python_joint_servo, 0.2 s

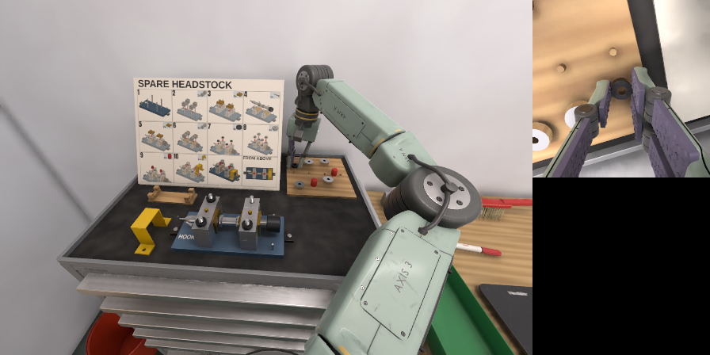R joints 47 104 -76 76 -75 103 -130, 803 -52 990, 3 10 -99, 29 95 10, 19. Torso joints 605. Base. Camera 243 6 1348, 79 5 -61, 7 -100 0
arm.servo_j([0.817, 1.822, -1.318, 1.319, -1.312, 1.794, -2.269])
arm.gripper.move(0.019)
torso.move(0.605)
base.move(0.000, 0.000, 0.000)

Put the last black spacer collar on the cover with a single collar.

arm.servo_j([0.815, 1.826, -1.316, 1.313, -1.310, 1.798, -2.270])
arm.gripper.move(0.010)
